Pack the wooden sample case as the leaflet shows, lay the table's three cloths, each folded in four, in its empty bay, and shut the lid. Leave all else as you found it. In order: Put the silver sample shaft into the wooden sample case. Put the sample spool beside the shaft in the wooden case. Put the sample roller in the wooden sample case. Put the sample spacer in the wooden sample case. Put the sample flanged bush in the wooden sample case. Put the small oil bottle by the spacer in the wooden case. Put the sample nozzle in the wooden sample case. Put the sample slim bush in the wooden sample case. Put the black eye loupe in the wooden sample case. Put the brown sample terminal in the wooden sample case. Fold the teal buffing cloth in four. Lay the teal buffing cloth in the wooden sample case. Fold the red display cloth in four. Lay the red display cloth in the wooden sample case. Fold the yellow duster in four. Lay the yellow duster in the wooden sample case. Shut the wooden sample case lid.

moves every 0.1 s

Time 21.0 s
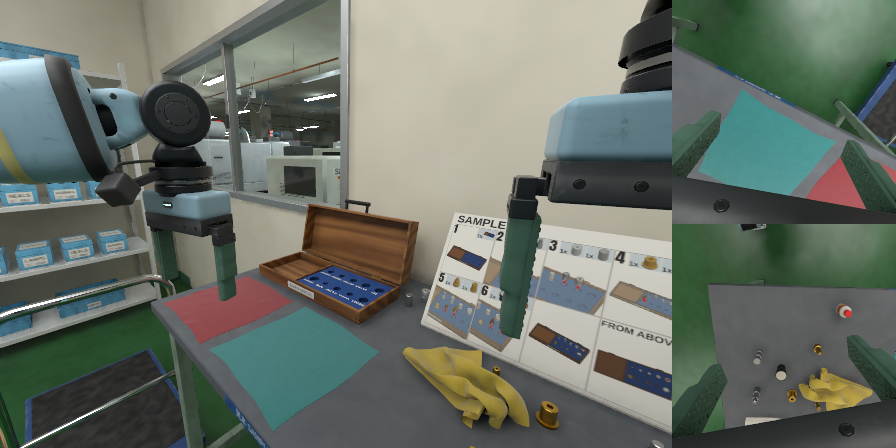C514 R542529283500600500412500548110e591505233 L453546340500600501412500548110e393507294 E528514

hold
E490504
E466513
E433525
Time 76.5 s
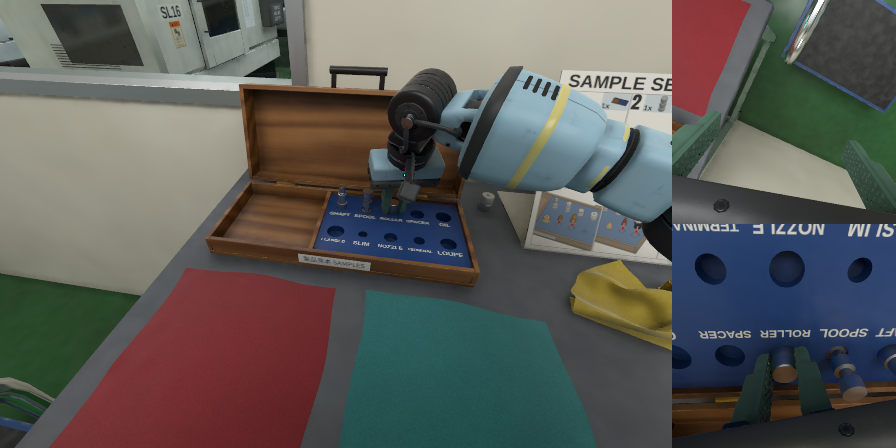C540 R529584359499597526400500494021e588540297 L399535297500600501400500492110e374496226 E495540

hold
hold
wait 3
R500496500
R500490500
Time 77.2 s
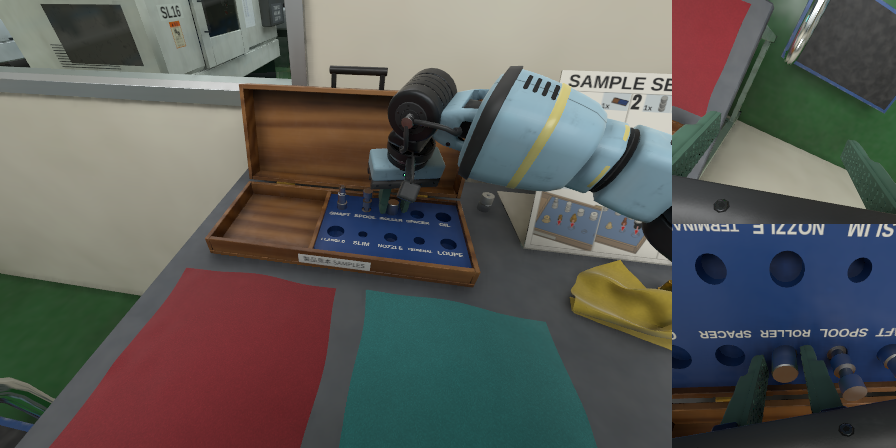C540 R529584359499597526400500494031e588539297 L399535297500600501400500492110e374496226 E495540

R500483500
R501479499
R503475498
R508475498501501500504
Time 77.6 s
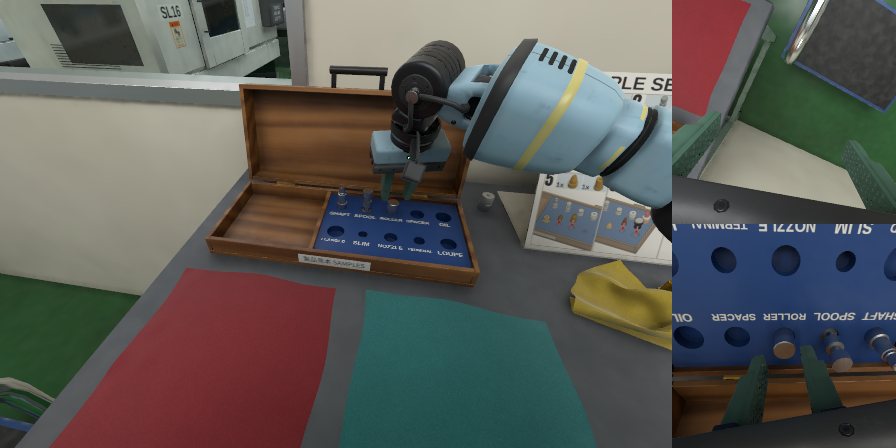C540 R529575359498597526400500494031e588535296 L399535297500600501400500492110e374496226 E495540

R516480497504505500500e514487494
R524488494507509499507
R531494493510510499500
R534499492510510499504
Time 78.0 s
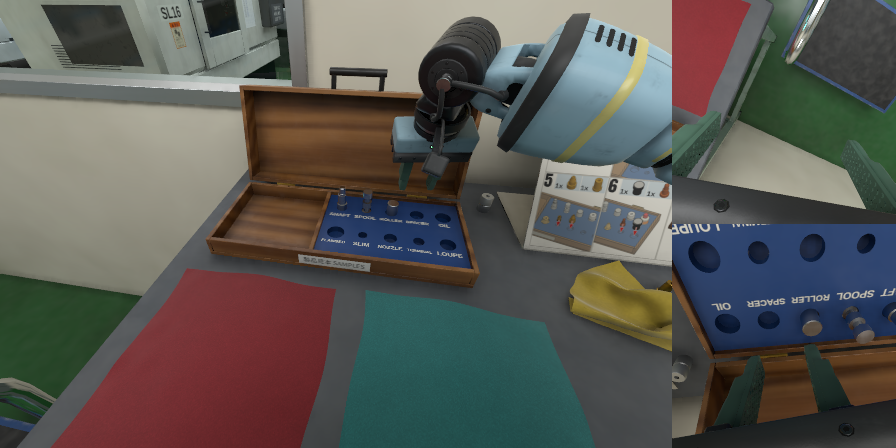C540 R537570357502594533400501502038e598532293 L399535297500600501400500492110e374497226 E495540

R535500492509511499500
R535501491509511499503
R535502493510511499500
R534504495509510499500
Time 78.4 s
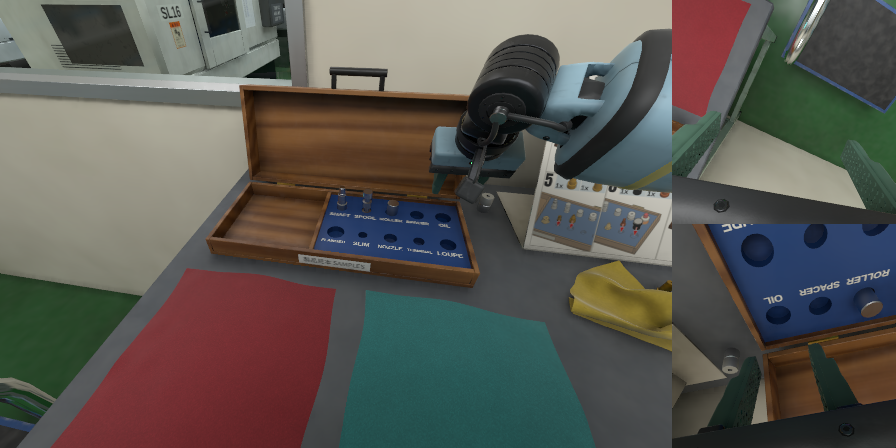C540 R554570353511587547402501520045e611534285 L399535297500600501400500492110e374497226 E495540

R532508500508509498500
R530513505507508498500
R527519510507507498500
R524521513506506498500
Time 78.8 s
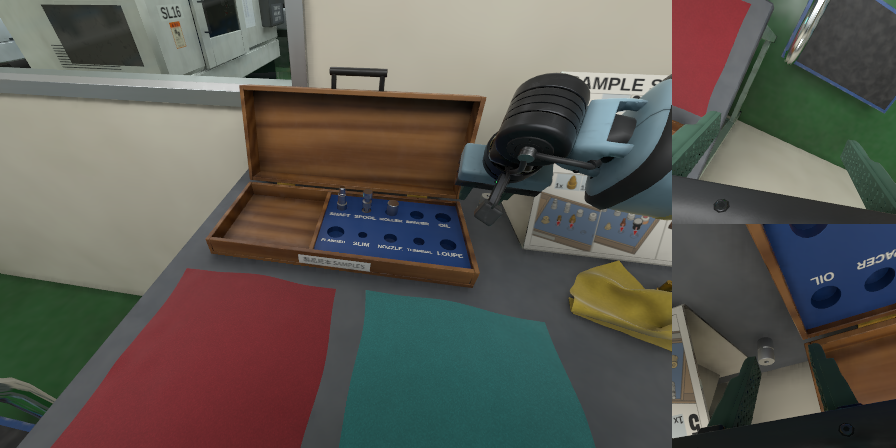C540 R567576355519581555405500532045e618538280 L399535297500600501400500492110e374497226 E495540

R521519513505505498500
R517516511504504498500
R512512508503502499500
R508508505502502499500
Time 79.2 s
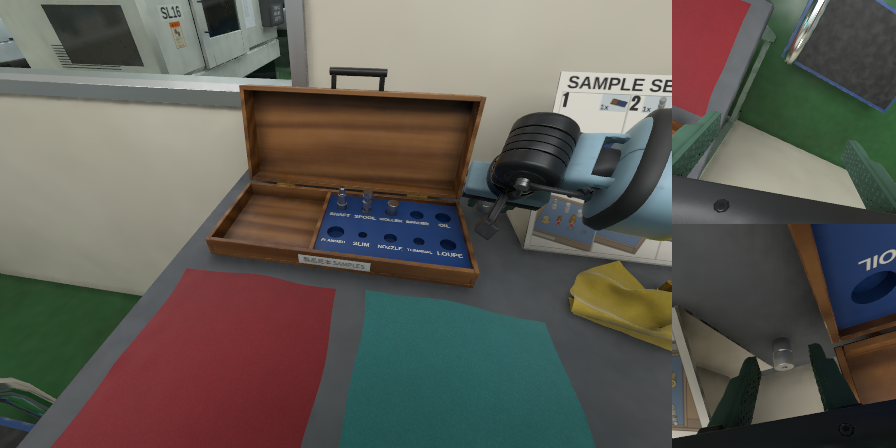C540 R574582359524578558407500538045e620542279 L399535297500600501400500492110e374497226 E495540

R504504502
hold
hold
R500500501
R501501502
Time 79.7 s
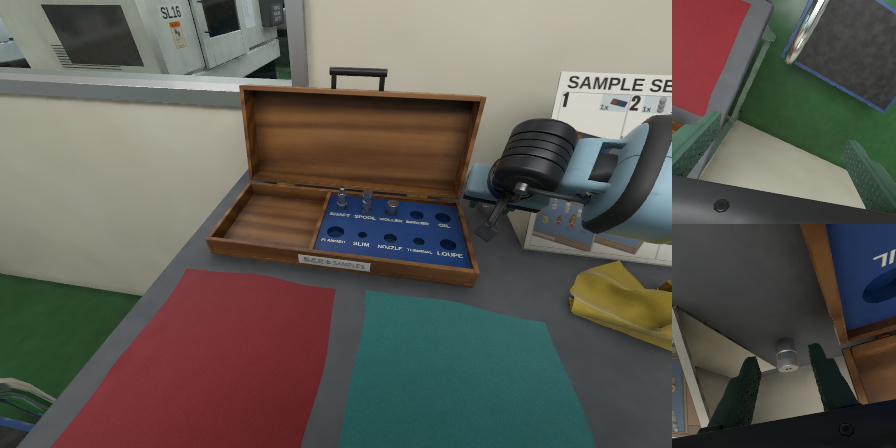C540 R575584360525577559408500539045e620542279 L399535297500600501400500492110e374497226 E495540

R501502504
R501503505500500500503
R502504506
R503505506
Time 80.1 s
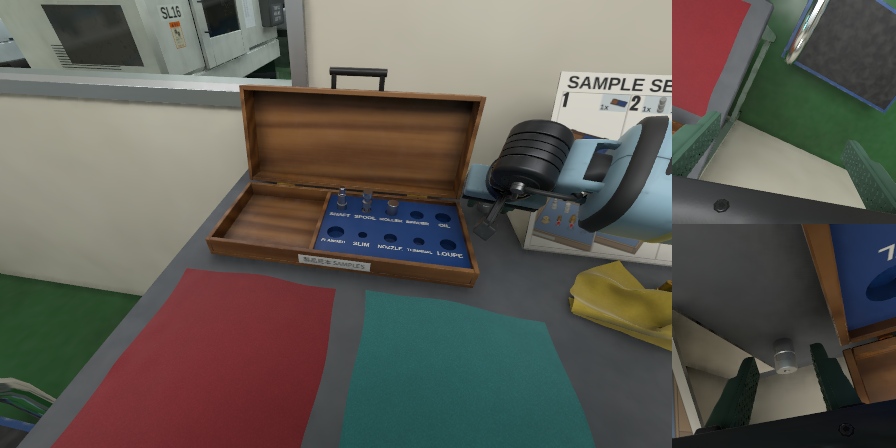C540 R576585362525577559408500539048e620543280 L399535297500600501400500492110e374497226 E495540

R503505507e500499500
R503505508e500498500
R503504508
R502504508
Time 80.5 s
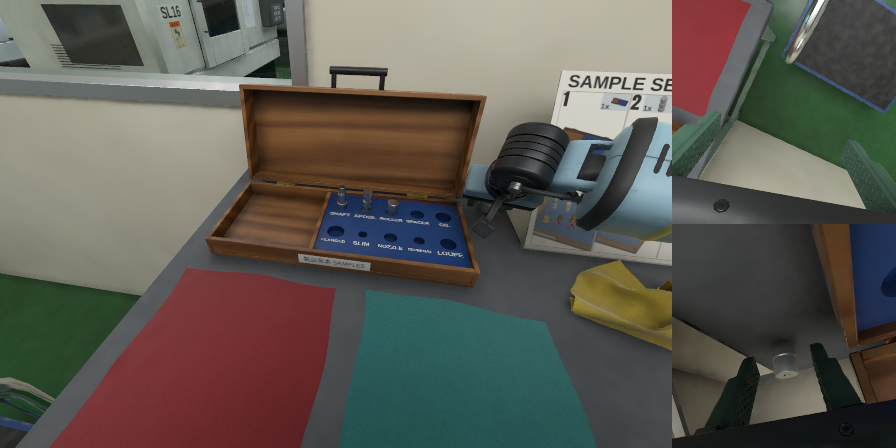C540 R577587365525577559408500539048e619542280 L399535297500600501400500492110e374497226 E495540

R502504508
R503504509
R503503509501500501500
R502501508
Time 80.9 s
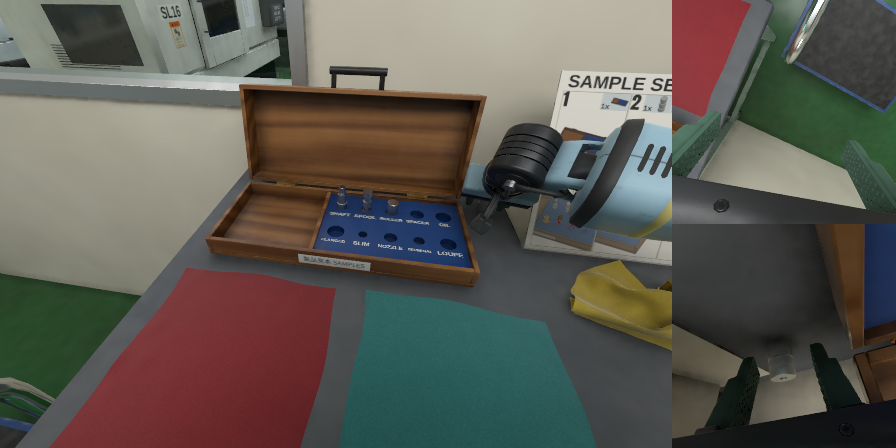C540 R578588369525577559408500539048e618543281 L399535297500600501400500492110e374496226 E495540

R502501507
R501501506
R501501505
hold
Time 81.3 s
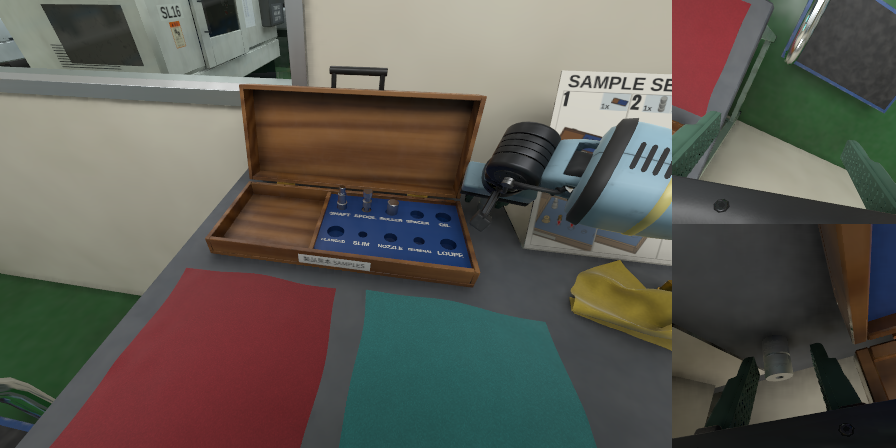C540 R579589371525577560408499539048e616543282 L399535297499600501400500492110e374496226 E495540

R500500501
hold
hold
R500500500500500500494
hold
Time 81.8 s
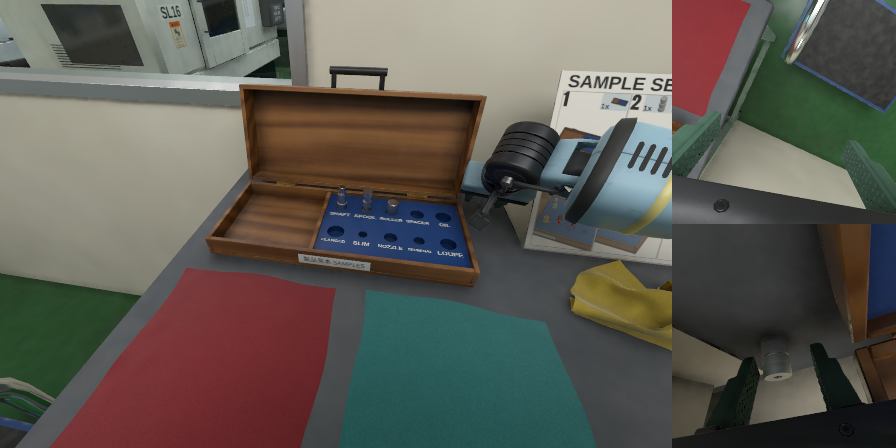C540 R579589372525576560408499539045e616544282 L399535297500600501400500492110e374496226 E495540

R500500500500500500494
hold
R500500500500500500495
hold
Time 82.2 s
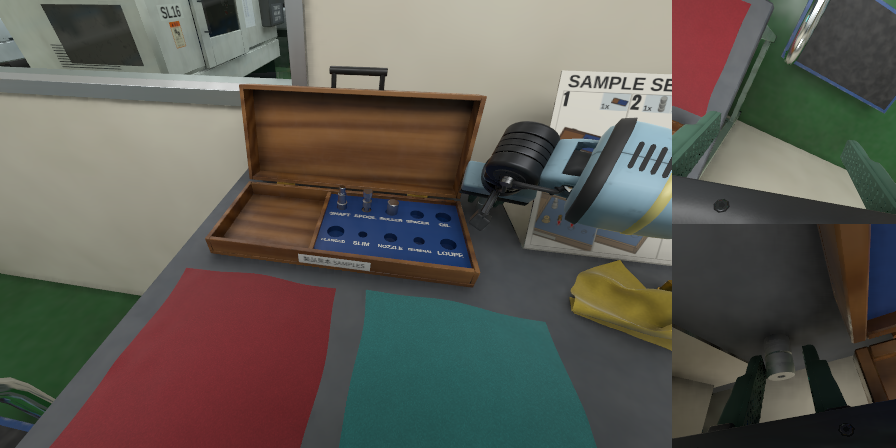C540 R579589372525576560408499539034e616544282 L399535297500600501400500492110e374496226 E495540

hold
hold
R501500500500500500495
hold
R500500500
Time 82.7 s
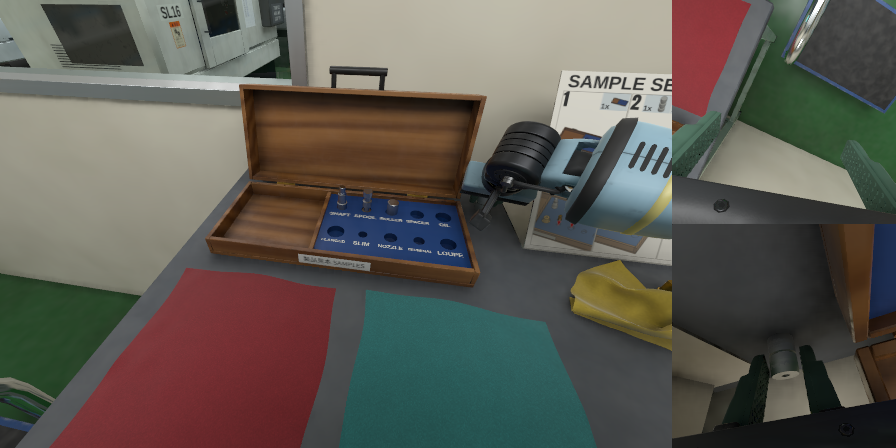C540 R579589372525576560408499539029e616544282 L399535297500600501400500492110e374496226 E495540

hold
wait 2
R500500500500500500494
hold
R500500500500500500494
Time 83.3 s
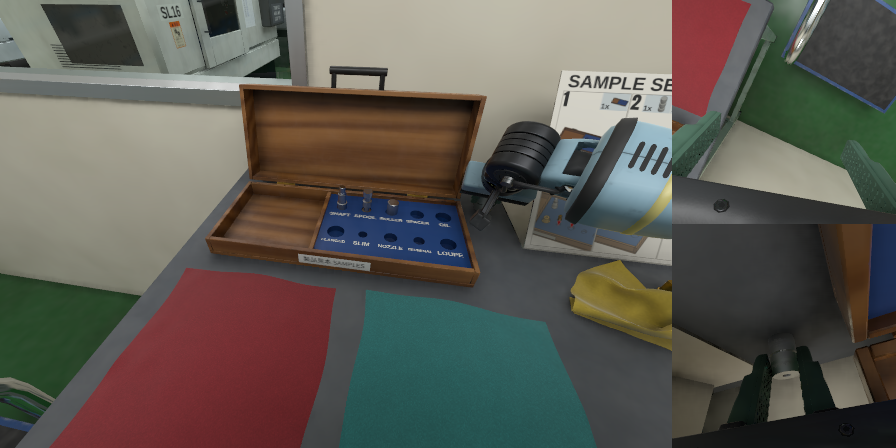C540 R579589372524576560408499539024e616544282 L399535297500600501400500492110e374496226 E495540

hold
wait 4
R500498498
R499496494
R498494490
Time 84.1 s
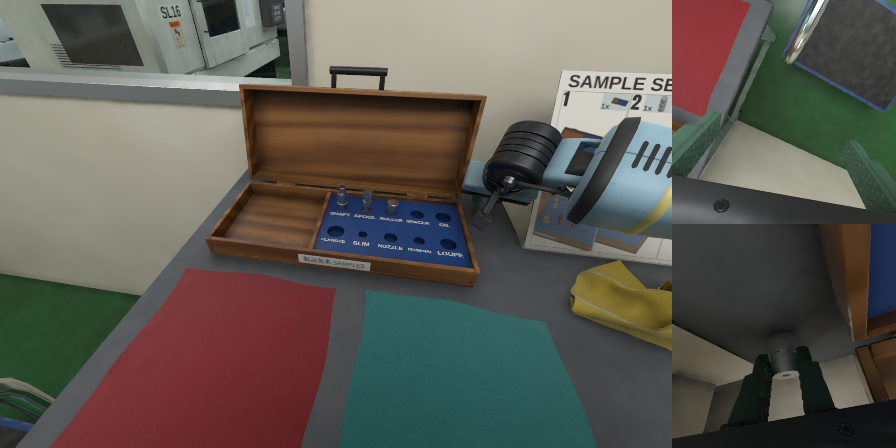C540 R579588371525576560408499539023e617543282 L399535297500600501400500492110e374496226 E495540

R496493486
R495491482
R494490478
R493488477500499500500
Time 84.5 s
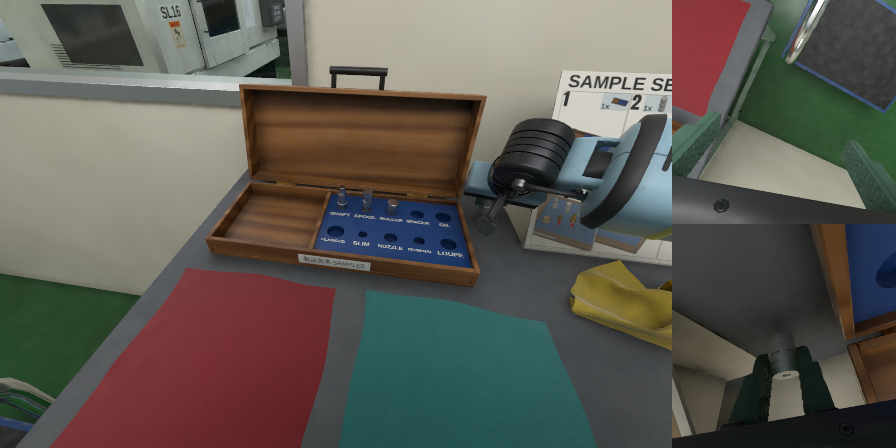C540 R577584363524576560408499539023e620542279 L399535297500600501400500492110e374496226 E495540

R493486479499498500500
R491483482499495500500
R490480485500493499500
R490479487500491499500
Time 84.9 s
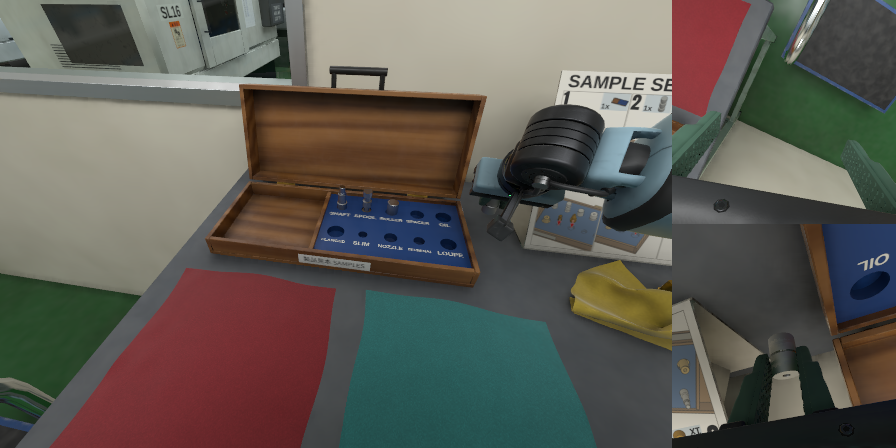C540 R574578356521577561406500534023e623539276 L399535297500600501400500492110e374497226 E495540

R489478489500491500500
R487482492499491500500
R486486494499490500500
R484490497500490500500
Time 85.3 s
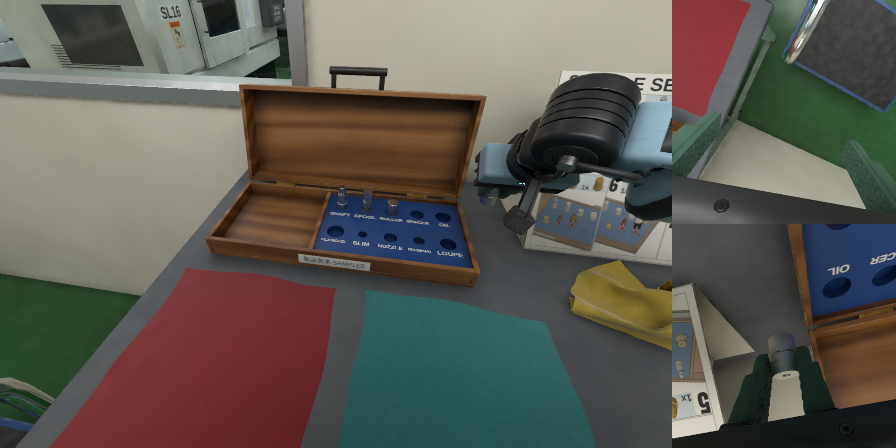C540 R568570351512577563402500519023e624536275 L399535297500600501400500492110e374496226 E495540

R483494500500490500500
R482498503500489500500e495496504
R482501504500489500500
R481501504500490500500
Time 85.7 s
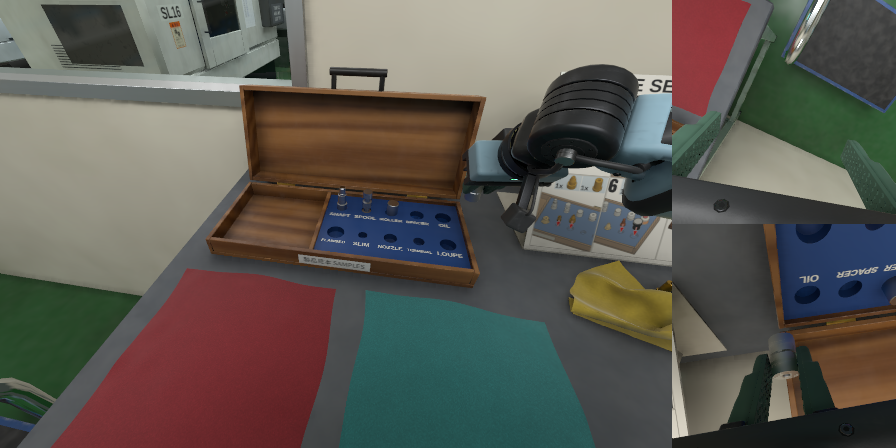C540 R560569352502577564400501503023e623536276 L399535297499600501400500492110e374497226 E495540

R481502504500490500500
R481501504500489500500
R481502503500489500500
R480502503500489500500
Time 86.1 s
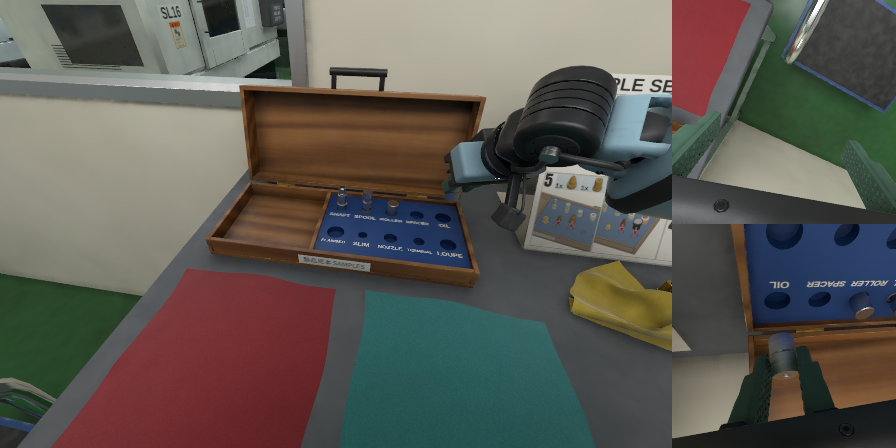C540 R552569354493577564401501487023e620536278 L399535297499600501400500492110e374497226 E495540

R481502504500490501500
R482502504500490501500
R482503504501490500500
R485508504501492500500
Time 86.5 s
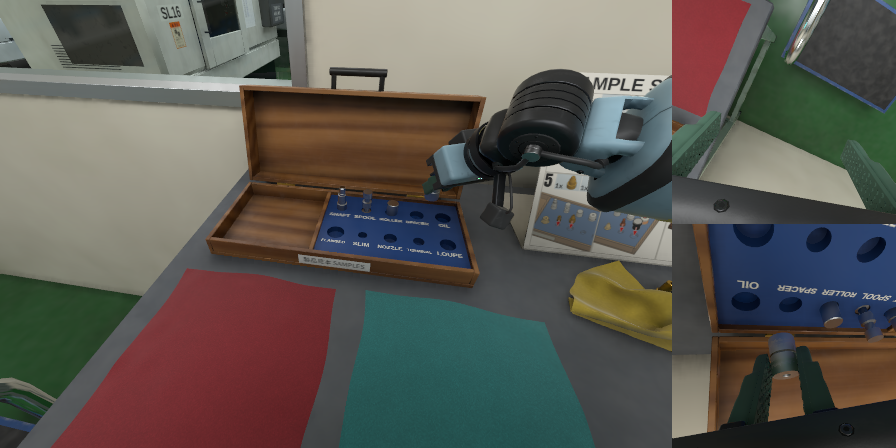C540 R544570356483577562404500472023e617538281 L399535297499600501400500492110e374497226 E495540

R490513503500495500500
R494516503
R497516503
R498513502
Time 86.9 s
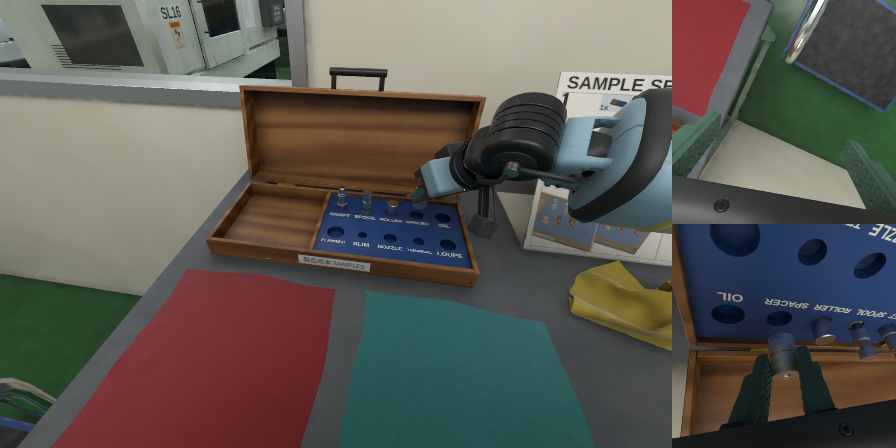C540 R541577357480577561405500468023e616540282 L399535297500600501400500492110e374497226 E495540

R499508501
R500504501
hold
hold
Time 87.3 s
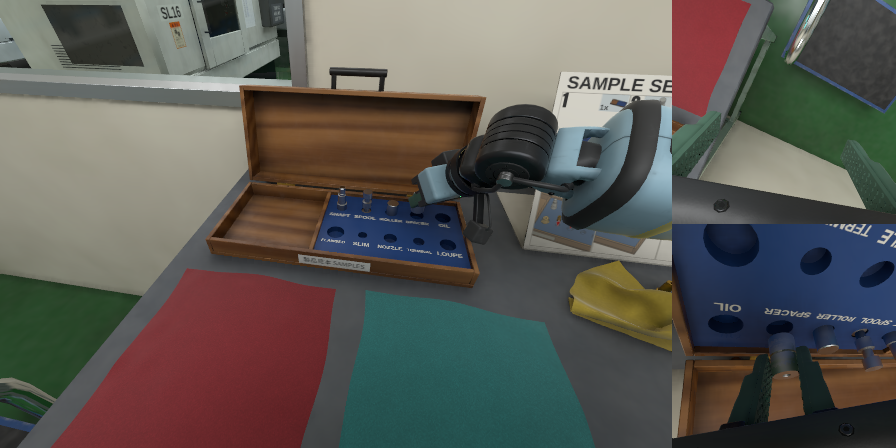C540 R541579358480577561405500468023e616542283 L399535297500600501400500492110e374497226 E495540

hold
R500502499
R500503498
R501504497e501498499
R501503498
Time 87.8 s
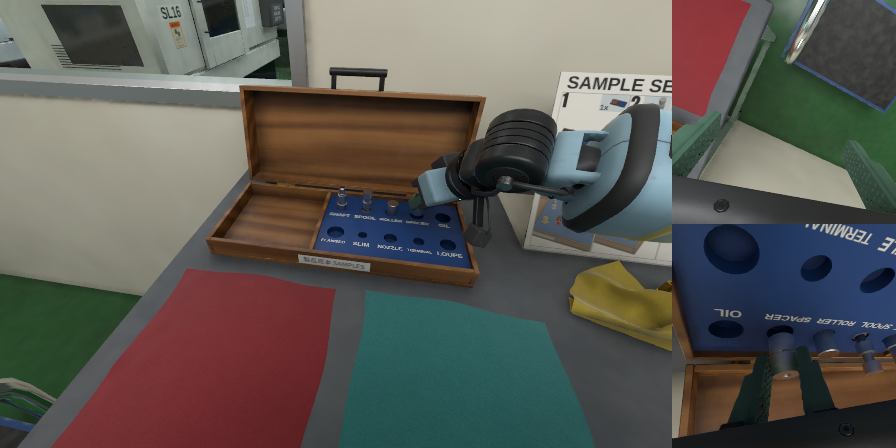C540 R541580357480577561405500468023e616541282 L399535297500600501400500492110e374497226 E495540

R500501499
hold
hold
R499501499
hold
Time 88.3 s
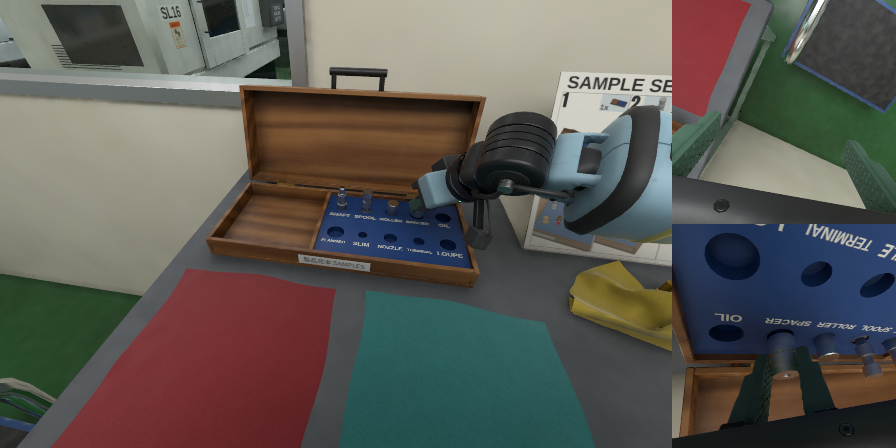C540 R540580356480577561405500468023e616541282 L399535297500600501400500492110e374497226 E495540

R500501500
R500502500
R500503500
R500504500
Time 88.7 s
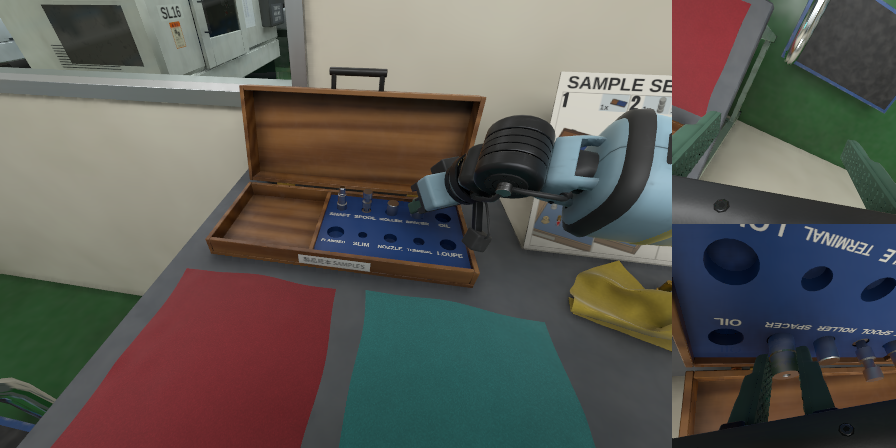C540 R540581356480577561405500468023e616542282 L399535297500600501400500492110e374497226 E495540

R500504500
R500504500
R500503500
R500503500
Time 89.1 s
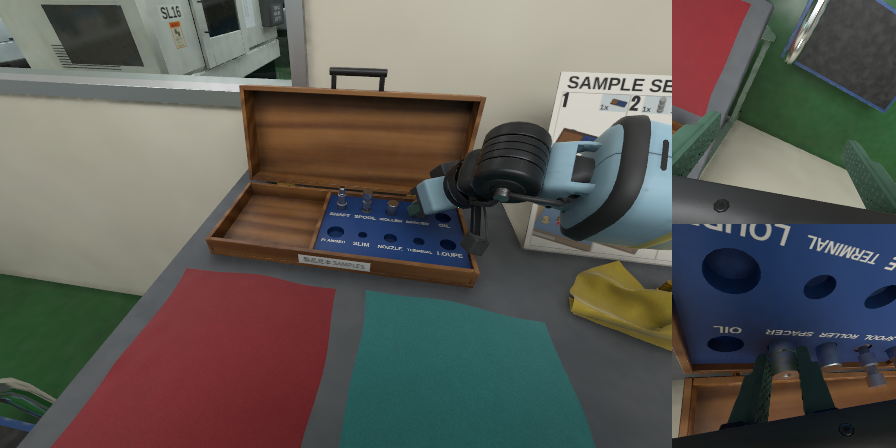C540 R541583356480577561405500468023e616542282 L399535297500600501400500492110e374497226 E495540

R500503500
R500503500
hold
R500501500
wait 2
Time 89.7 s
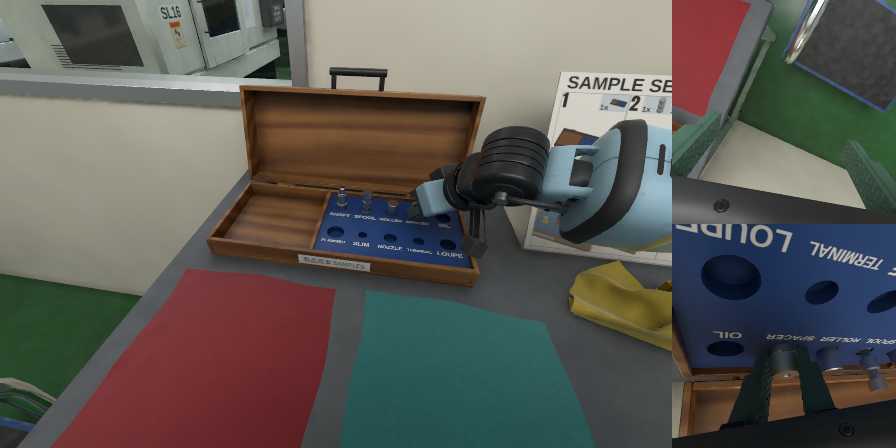C540 R541584356480576561405500468023e616543282 L399535297500600501400500492110e374497226 E495540

R500501500500500500510
hold
hold
hold
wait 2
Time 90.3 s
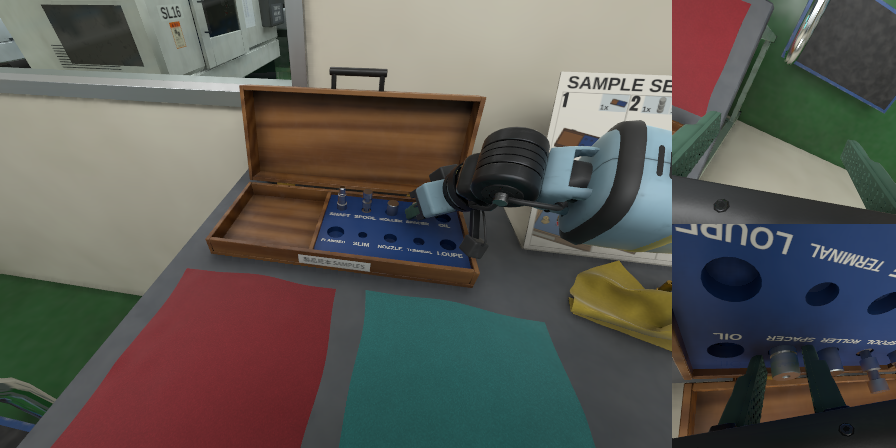C540 R541584356480576561405500468033e616543282 L399535297500600501400500492110e374497226 E495540

R500494499
R501488497
R502480495
R503474493
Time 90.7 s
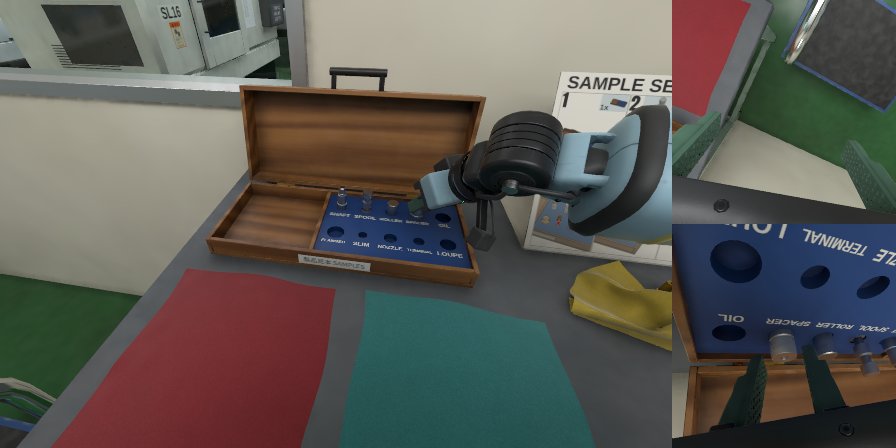C540 R541578355480576561405500468033e617541282 L399535297500600501400500492110e374497226 E495540

R508470489499501500500
R515470485497503500500
R526478479494508499500
R535486475492512499500
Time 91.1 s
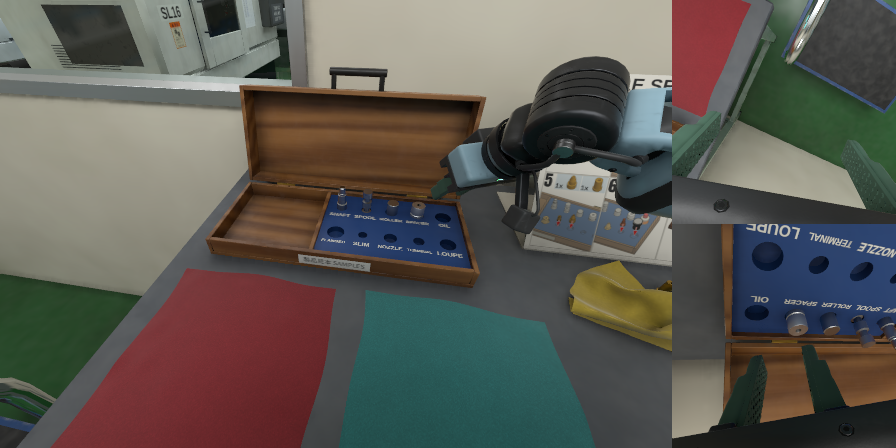C540 R549567347485580558403499476033e621536277 L399535297500600501400500492110e374497226 E495540

R540492473490514499500e519491479 Le500500500
R543494471490515500500e518492478
R543495471490515500500e520497476
R544496471489515499503e518499477
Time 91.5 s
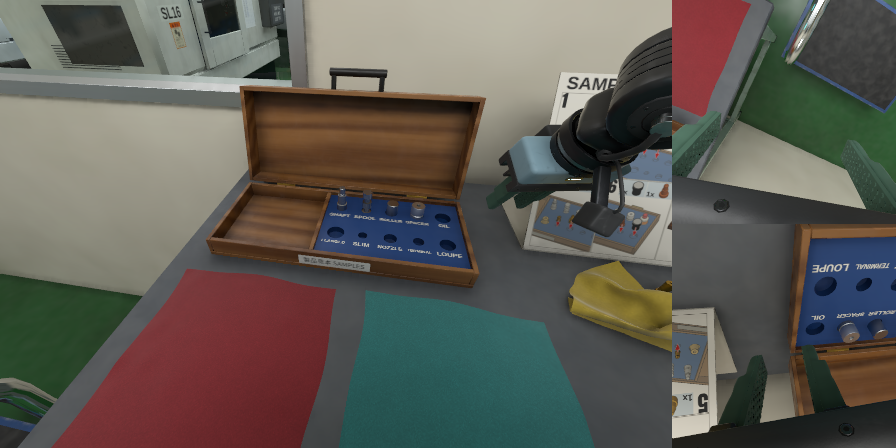C540 R565565336495587550400497495033e630534268 L399535297500600501400500492110e374497226 E495540

R544496472489515499500e516498477
R545497473490514499500
R545498474491513499500
R546499475491513500500
